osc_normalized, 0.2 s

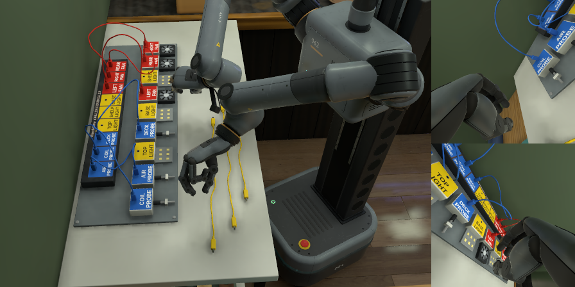R 495 -187 152, -24 -53 -82, 79 -60 15, 19, tips 17 29 123, 25 65 125, 6 65 125, -13 40 67. L 628 165 155, 31 49 -82, -94 25 -21, 18, tips 17 -29 123, 25 -64 125, 6 -64 125, -13 -40 66. Base. Camera 896 770 1040, -31 -60 -74, -89 46 0

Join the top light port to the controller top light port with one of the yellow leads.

[-0.191, 0.094, -0.195, -0.158, 0.087, 0.017, 0.59, 0.000, 0.000, 0.000, 0.000, 0.000, 0.000, 0.000, 0.000, 0.000, 0.000, 0.000, 0.000, -0.016, 0.201, -0.197, 0.176, -0.041, -0.051, 0.60, 0.000, 0.000, 0.000, 0.000, 0.000, 0.000, 0.000, 0.000, 0.000, 0.000, 0.000, 0.000, 0.000, 0.000, 0.000]
